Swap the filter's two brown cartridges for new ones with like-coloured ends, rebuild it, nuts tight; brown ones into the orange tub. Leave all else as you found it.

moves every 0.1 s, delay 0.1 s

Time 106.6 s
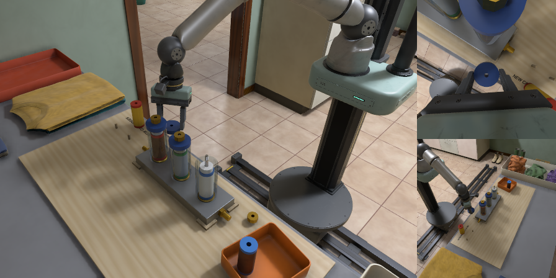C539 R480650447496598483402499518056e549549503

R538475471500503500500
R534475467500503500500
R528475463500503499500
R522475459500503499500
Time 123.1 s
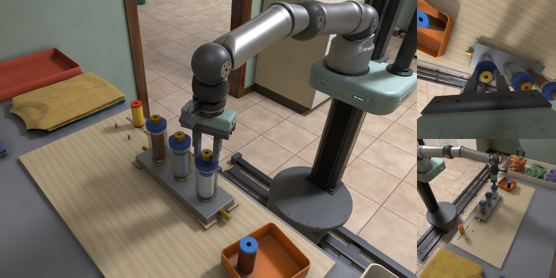C539 R502630391497600498402497521035e563575460

R500500500501447502500
R500498501501447502500
R500501500502447501500
R500501500502447501500
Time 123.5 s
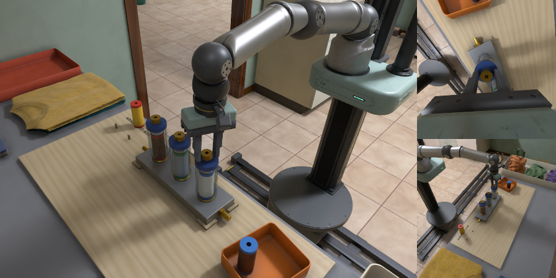C539 R502630391497600497418496443035e562574461

R500500499501447502500
R500499500501448502500
R500500500502447501500
R500500499502447501500
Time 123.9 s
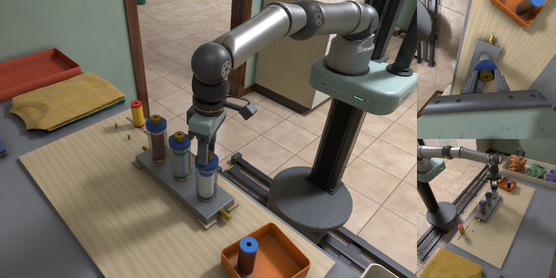C539 R502630391497600497483497401035e562575461

R500500500501447501500
R500499501501451501500
R500500500501470501500
R500501499500490501500
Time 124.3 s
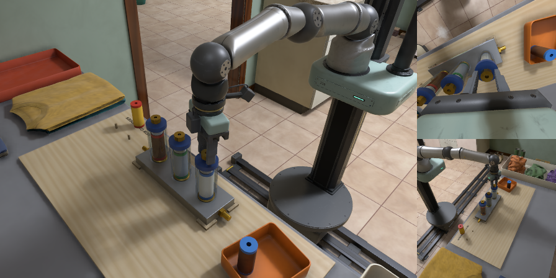C539 R502630391498600497554499416035e562576461

hold
R500499500500500500500
R500500500
hold
